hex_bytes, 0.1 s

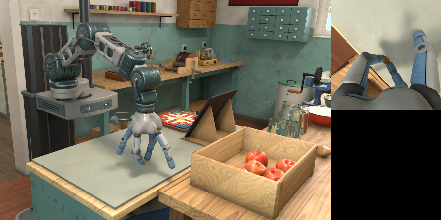R -54 441 948, 0 100 0, 46 0 89, 12, tips 0 -16 157, 99 0 155, 0 16 158, -99 0 155. Base. Camera 507, 1 28 96, 100 -3 0

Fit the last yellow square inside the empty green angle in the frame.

8639277CD8057FA726FF0800800800800800800800800800800800800800800800
